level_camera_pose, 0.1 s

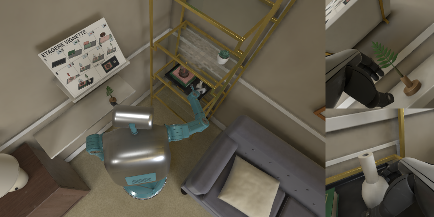R 415 1412 931, -3 62 78, 100 -2 5, 76, tips 15 1 124, 21 92 125, 4 93 125. L -301 1284 643, -47 66 58, 42 75 -51, 42, tips 15 -18 125, 21 -75 126, 4 -76 125. Base. Camera 2169, 5 89 44, 100 -5 0
R604853483497562578600498505076t500500500i500500500m500500500 L425821411453566558542575449042t500500500i500500500m500500500 B500500500

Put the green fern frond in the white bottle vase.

R604852482497562578600498505076
